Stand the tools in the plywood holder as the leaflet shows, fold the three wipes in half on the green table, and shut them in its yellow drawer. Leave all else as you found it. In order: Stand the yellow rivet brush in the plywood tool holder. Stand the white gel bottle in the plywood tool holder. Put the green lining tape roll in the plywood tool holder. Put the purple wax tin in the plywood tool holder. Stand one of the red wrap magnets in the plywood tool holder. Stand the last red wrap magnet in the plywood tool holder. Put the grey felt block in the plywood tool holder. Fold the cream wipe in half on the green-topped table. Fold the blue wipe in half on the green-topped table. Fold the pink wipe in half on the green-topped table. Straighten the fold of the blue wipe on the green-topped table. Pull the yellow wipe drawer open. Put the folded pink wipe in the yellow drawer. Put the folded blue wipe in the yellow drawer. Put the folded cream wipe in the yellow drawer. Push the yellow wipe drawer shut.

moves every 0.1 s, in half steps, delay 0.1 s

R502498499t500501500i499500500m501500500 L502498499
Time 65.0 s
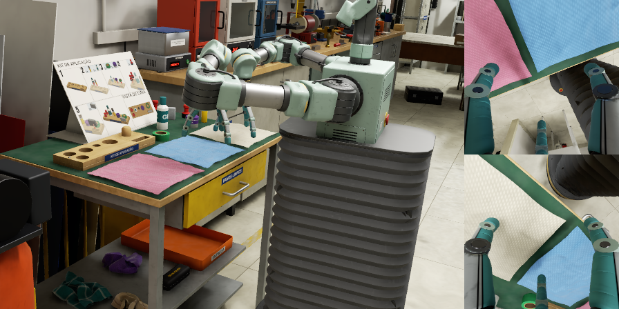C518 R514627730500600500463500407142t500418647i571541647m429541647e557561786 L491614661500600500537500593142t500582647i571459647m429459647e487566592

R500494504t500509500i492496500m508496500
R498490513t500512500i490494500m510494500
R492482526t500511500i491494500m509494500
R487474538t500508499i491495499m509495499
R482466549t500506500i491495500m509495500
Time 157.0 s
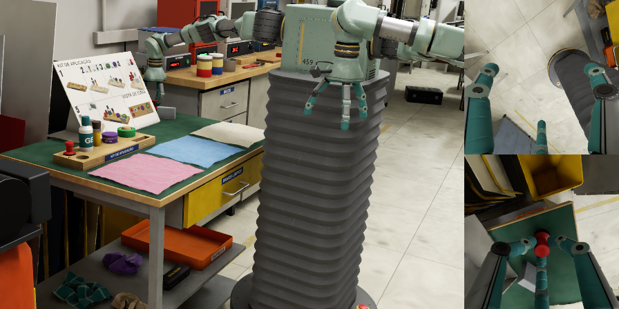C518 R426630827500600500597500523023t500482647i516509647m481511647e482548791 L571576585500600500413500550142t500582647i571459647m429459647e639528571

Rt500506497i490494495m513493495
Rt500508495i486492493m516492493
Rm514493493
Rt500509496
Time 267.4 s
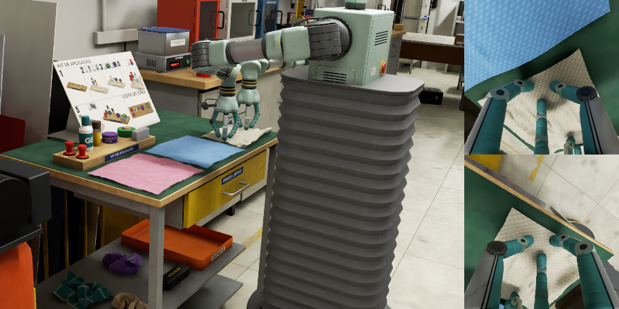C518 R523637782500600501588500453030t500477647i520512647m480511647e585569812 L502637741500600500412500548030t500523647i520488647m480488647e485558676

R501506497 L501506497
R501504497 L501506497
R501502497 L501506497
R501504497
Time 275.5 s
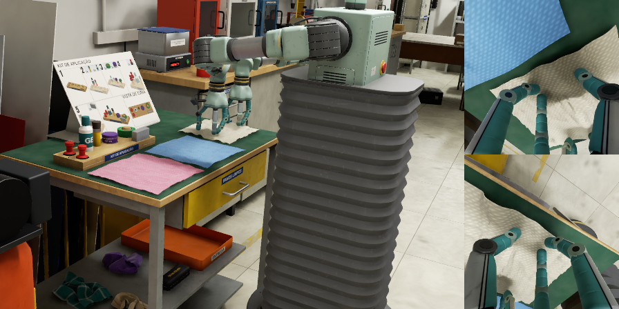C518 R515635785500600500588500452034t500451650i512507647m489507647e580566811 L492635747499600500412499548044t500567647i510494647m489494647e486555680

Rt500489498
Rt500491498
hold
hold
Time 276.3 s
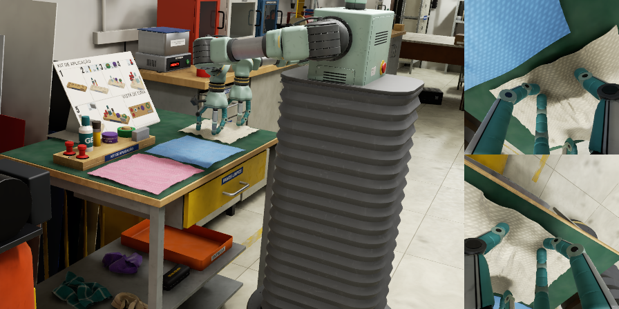C518 R515636785500600500588500452044t500434647i510506647m490506647e580566810 L492636747499600500412500548044t500567647i510494647m489494647e486556680

R502518496 L501518497
R502516496 L502516496
R501512497 L502514496
hold
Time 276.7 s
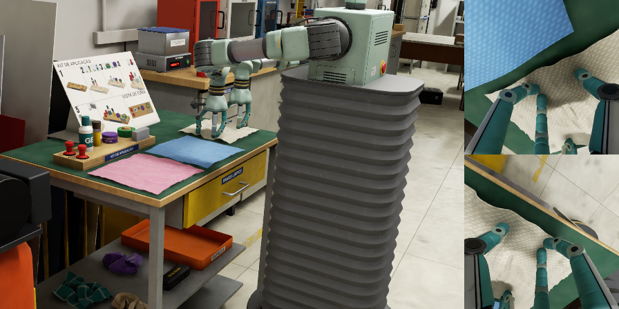C518 R515638785500600500588500452044t500434647i510505647m490506647e580568810 L492639747499600500412499548044t500567647i510494646m489494646e487557680

R499508498 L501510497
R500506500 L499508498
L499506498
hold
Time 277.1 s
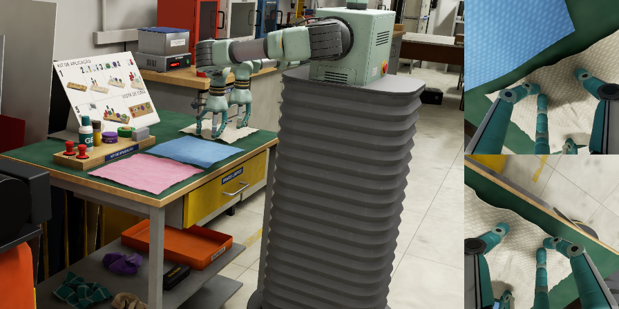C518 R515639785500600500588500452043t500434647i511505646m490505646e580568810 L492639747499600500412499548044t500567647i510495646m489495646e487558680

hold
hold
Rt500512499i500501500m504498500 Lt500488500i501499501m504502501
R501504497 L501506497
Rm501500500 L501504497t500489499m500499500
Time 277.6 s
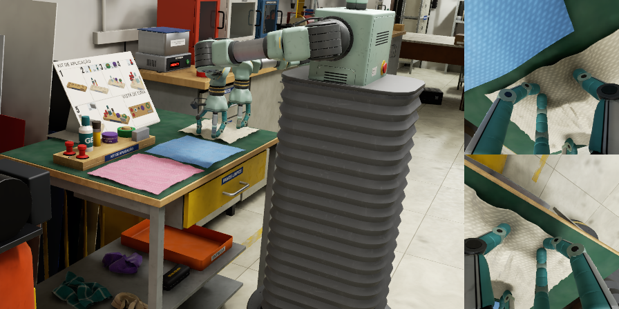C518 R515638785500600500588500452040t500440647i511505646m490506647e580568810 L492638747499600500412499548040t500561647i511495646m490495647e487558680

Rt500506500m499500500 Lt500494500
Rt500506500i500501500 Lt500495500
Rt500506500 Lt500495500
Rt500505500 Lt500495500
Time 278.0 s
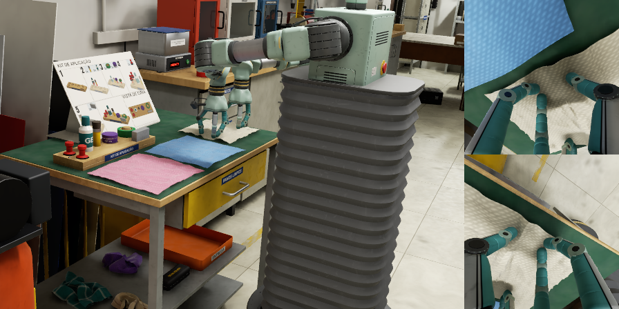C518 R515639785500600500588500452034t500449646i511506646m491506646e580568810 L492639747499600500412499548034t500552647i511494646m490494646e487558680

Rt500505500 Lt500495500
Rt500505500 Lt500495500
Rt500505500 Lt500495500
Rt500505500 L501506497t500495500
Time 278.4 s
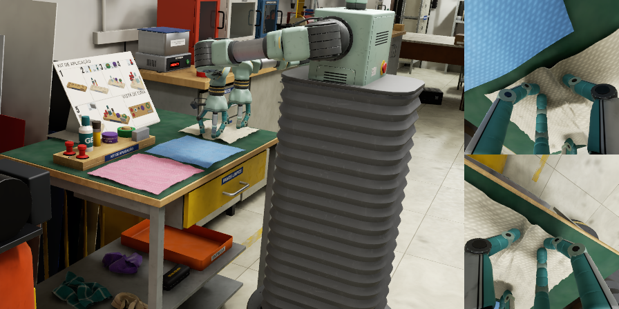C518 R515639785499600500588500452031t500453646i511506646m491506646e580568810 L492639747499600500412499548031t500546647i510494646m490494646e487558680

Rt500505500 Lt500495500
Rt500505500 Lt500495500
Rt500505500 Lt500495499
Rt500505500 Lt500495499
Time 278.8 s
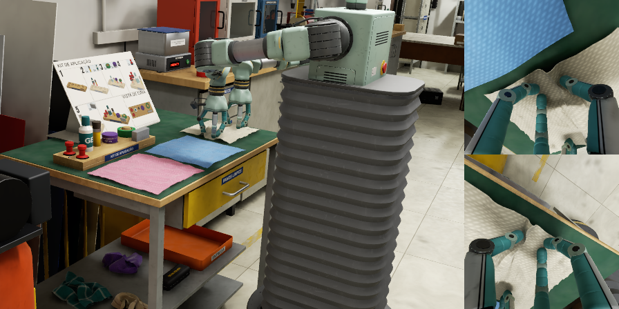C518 R515639785499600500588501452027t500459646i511506646m491506646e580568810 L492639747499600500412499548027t500541647i510494646m490494646e487558680

Rt500505500 Lt500495500
R502506499t500505500 Lm499500500
Rt500505500 Lt500496500
R502504499t500505500i501501501 Lt500495500
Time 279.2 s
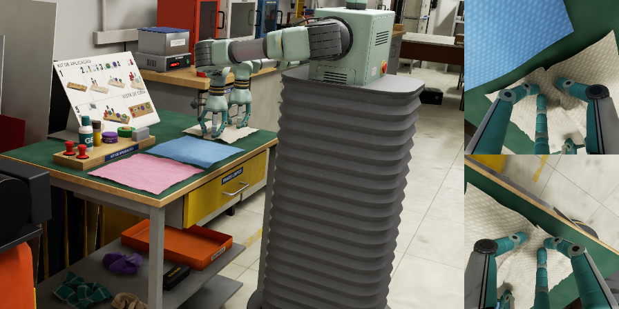C518 R515639785499600500588500452023t500464647i511506646m491506646e580568810 L492639747499600500412499548024t500536647i510494646m489494646e487558680

Rt500505500
Rt500505500 Lt500495500
Rt500505500 Lt500495500m499499501
Rt500506499 L502504496t500495500
Rt500506498i495497497m505496497 Lt500496498i497503498m503502498
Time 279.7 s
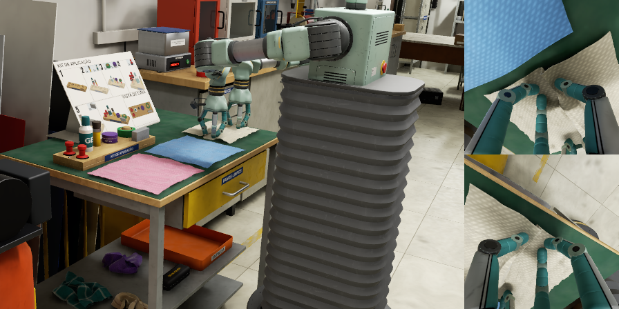C518 R515638785499600500588501452022t500467647i511507646m491506647e580568810 L491639747499600500412499548022t500533647i510493646m489493646e487557680

Rt500513495i486491492m514491491 L504506495t500488496i487509493m513508493
Rt500518493i478487485m522486484 Lt500481493i479514486m521513486
R502502499t500517493i480489486m520488485 Lt500482493i479513485m520512486
R503502498i481492487m519492487 Lt500487494i480509486m519508487
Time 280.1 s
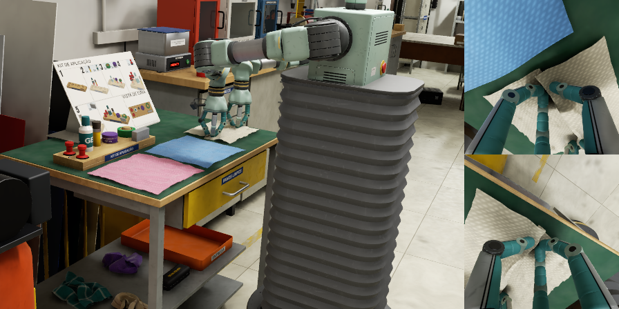C518 R515639785499600500588500452004t500481643i506499643m496498642e580568810 L491639747499600500412499548004t500520643i505501643m495501642e487558680

Ri480494488 L504500495t500490496m519506488
R503502498t500509497m519493488 L504502495
R503502498 L502504496
R503504498i480494487m520493487 Lt500489496i480507487
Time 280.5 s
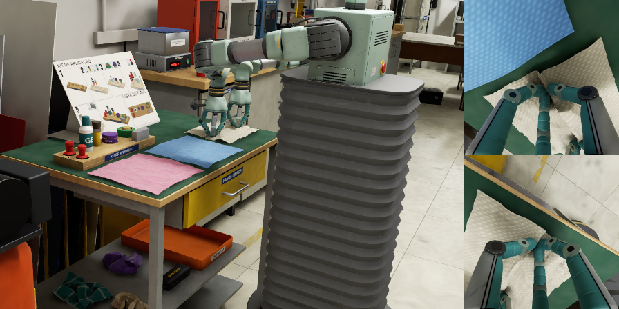C518 R515639785499600500588501452003t500482642i506498643m496498643e580568810 L492639747499600500412499548004t500519643i505502643m495503642e487558680

Rt500510496i479493487m521493486
hold
Ri479493486 L502506496t500489495i479507486m520506487
Rm522492485
Rt500511495 Li479508486
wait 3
R503504498 L502504496m521506487
hold
Ri478493486
Lt500488495
L502506496
Ri478493485
L502504496m521507486
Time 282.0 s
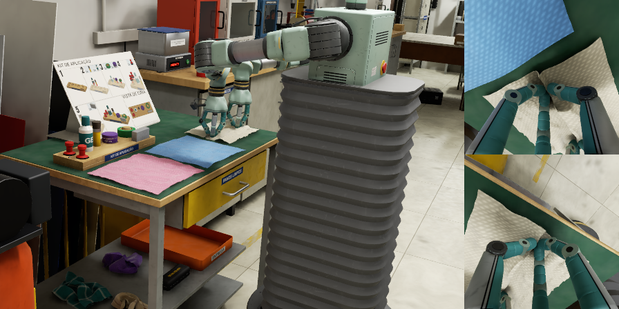C518 R515639785499600500588501452003t500482643i506498644m496497644e580568810 L492639747499600500412499548004t500519644i505502644m495503644e487558680

hold
hold
L502506496i478508485
hold
hold
R503504498 L502504496
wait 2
R503500498 L502500496
R503496498 L502496496
R503488498499500498500 L502490496
R503480498 L504482495t500487494
R503470498t500510496m523492484 L504472495
R501462497i477493485 L502464496m522506486
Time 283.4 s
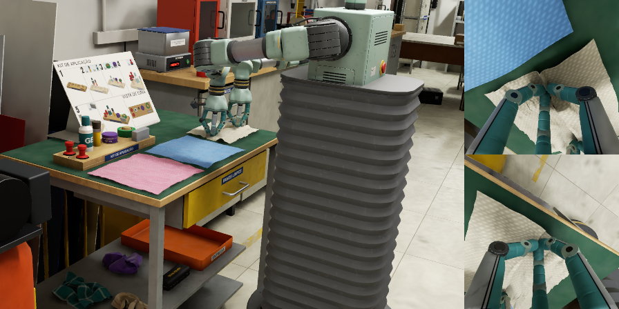C518 R515638785500600500588500452001t500486642i506497644m496496644e580568810 L492638747499600500412499548004t500518644i505502644m495503643e487557680

R501458497 L501458497
R498456497m524492484 L501454497
R499462498t500496504i496504502m504504502 L501460497i477508485
R501474497i498505502m501506502
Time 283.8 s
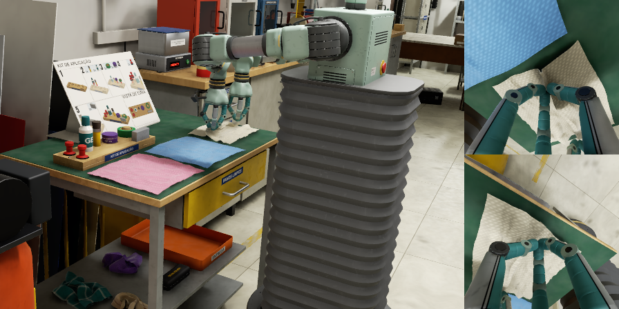C518 R515631785500600500588500452001t500486642i506497645m496496645e580564811 L492631747499600500412499548003t500518644i505502644m495503644e486553679

Rt500498504 Lt500487494i477508484m522507485
Rt500502501
Rt500504501 Lm523507485
Rt500492499i505504500m496504500
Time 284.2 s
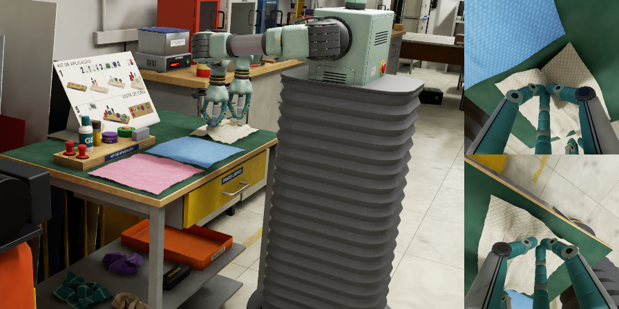C518 R515629785500600500588500452004t500484646i507503648m494502648e580562812 L492629747499600500412499548003t500518644i505502645m495503644e485551679

Rt500489501
Rt500482504m495504500 Lt500486493i476509483m523507484
Rt500482503i505503500m495504500
Rt500482502i503502499
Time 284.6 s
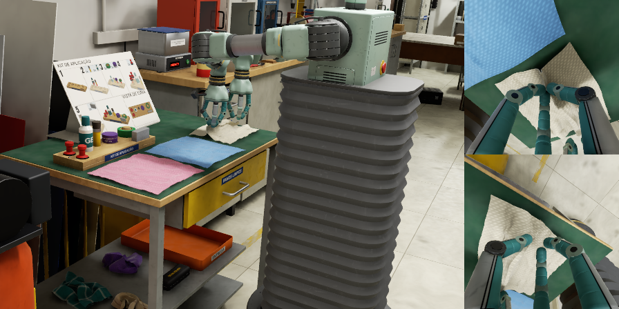C518 R515629785500600500588500452020t500471649i511506648m490505648e580562812 L492629747499600500412499548003t500518644i505502645m495503644e485551679

Rt500482501m498502499
Rt500482500
Rt500482499
Rt500485499
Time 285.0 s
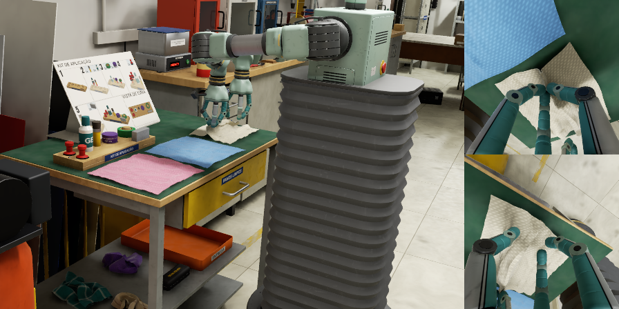C518 R515629785500600500588500452039t500448650i514508647m487508647e580562812 L492629747499600500412499548003t500518644i505502645m495503644e485551679

Rt500489499
Rt500493500
Rt500494500
Rt500494500
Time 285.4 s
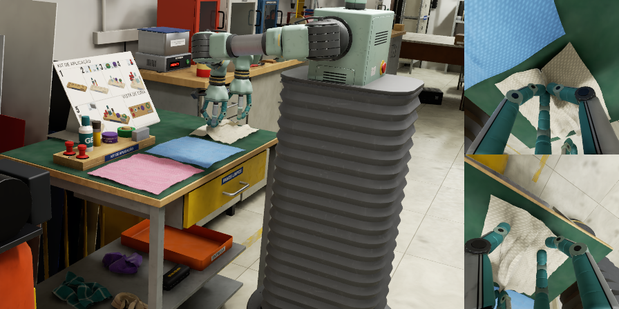C518 R515629785500600500588500452048t500434649i514508647m487508647e580562812 L492629747499600500412500548003t500518644i505502645m495503644e485551679

Rt500494499
Rt500494499
R502498496t500494499 L502498496
R504500495 L502500496
